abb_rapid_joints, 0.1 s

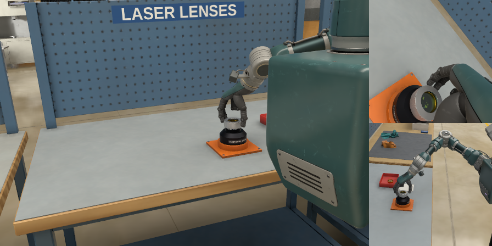R joints 115 52 -123 109 68 -50 57, 574 -166 96, -1 -2 -100, 98 19 -1, 66, tips 15 6 124, 24 87 125, 6 88 125, -10 41 66, -21 40 59. Torso joints 649. Base. Camera -269 458 432, 84 -44 -31, -48 -88 -4
MoveAbsJ [114.6,51.7,-122.6,109.3,68.4,-49.6,56.5], vmax, fine, tool0;
g_MoveTo 66.4;
Set_thumb [15.0,6.0,124.2];
Set_index [24.0,87.2,125.3];
Set_middle [5.9,87.5,125.1];
Set_ring [-10.1,40.6,65.7];
Set_little [-21.3,39.6,58.9];
Set_torso [649.2];
Set_base [0.0,0.0,0.0];

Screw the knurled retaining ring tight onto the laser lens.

MoveAbsJ [113.7,54.2,-122.3,104.5,85.9,-40.5,23.3], vmax, fine, tool0;
g_MoveTo 66.6;
Set_thumb [15.2,5.5,124.2];
Set_index [24.0,87.4,125.3];
Set_middle [5.8,87.7,125.1];
Set_ring [-10.2,40.3,65.6];
Set_little [-21.4,38.6,59.8];
Set_base [0.0,0.1,0.0];
